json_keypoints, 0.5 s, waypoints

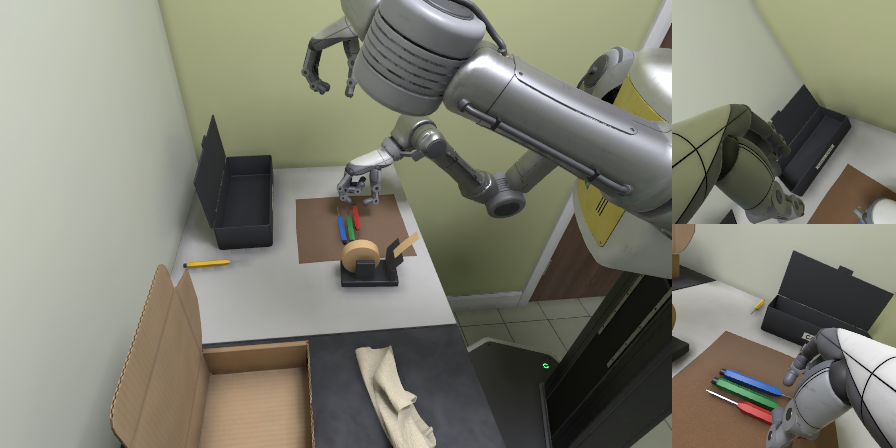R 577 -114 855, 7 29 -95, 94 29 16, 16, tips 16 28 123, 18 74 124, 7 47 80, -11 43 71. L 634 -83 1160, 0 0 -100, -100 0 0, 41, tips 13 -17 136, 23 -87 137, 6 -62 126, -12 -65 126. Base. Camera 420 674 1464, 20 -74 -65, -96 -27 1
{"right": {"points": [569.0, -149.4, 969.1, 560.3, -119.6, 851.8, 594.0, -109.2, 857.3], "thumb": [16.0, 28.3, 122.6], "index": [17.6, 73.6, 123.9], "middle": [6.6, 46.7, 80.0], "ring": [-10.9, 43.1, 71.0]}, "left": {"points": [633.9, -83.5, 1279.8, 603.2, -83.3, 1159.8, 664.3, -83.3, 1159.7], "thumb": [13.0, -17.2, 135.6], "index": [23.0, -87.2, 137.4], "middle": [5.6, -61.8, 125.5], "ring": [-11.9, -65.4, 126.1]}, "base": [0.0, 0.0, 0.000]}

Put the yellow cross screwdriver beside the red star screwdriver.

{"right": {"points": [569.1, -149.5, 969.1, 560.2, -119.8, 851.8, 594.3, -109.2, 857.4], "thumb": [16.4, 28.1, 122.6], "middle": [6.7, 47.4, 79.4], "ring": [-10.9, 43.7, 70.8]}, "left": {"points": [634.0, -83.4, 1279.7, 588.3, -83.4, 1159.8, 679.3, -83.4, 1159.6], "thumb": [9.1, 9.8, 133.1], "index": [17.0, -111.7, 134.3], "middle": [6.3, -46.8, 80.3], "ring": [-10.9, -43.8, 72.4]}, "base": [-0.1, 0.1, 0.000]}
